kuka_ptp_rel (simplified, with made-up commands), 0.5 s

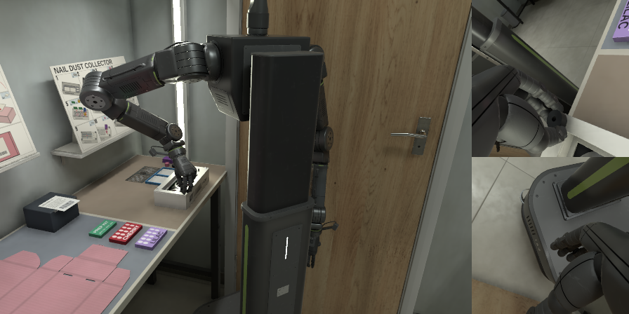R joints 2 22 -119 38 -31 -17 26, 0 -291 511, 29 -49 -82, -41 71 -57, 81, tips 13 -10 103, 18 89 104, 3 90 105, -11 90 102, -24 88 86. L joints 68 52 -126 120 88 -58 -106, 186 199 838, 0 -1 -100, 98 20 0, 12, tips 12 -27 104, 21 -53 107, 5 -51 106, -8 -36 47, -18 -35 43. Torso joints 829. Base. Camera -882 588 1400, 81 -46 -36, -48 -88 2

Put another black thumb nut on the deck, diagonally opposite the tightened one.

L: PTP_REL {A1 -0.41, A2 -0.42, A3 0.46, A4 0.26, A5 -0.35, A6 -1.15, A7 -0.50}
L: GRIP(0.6)
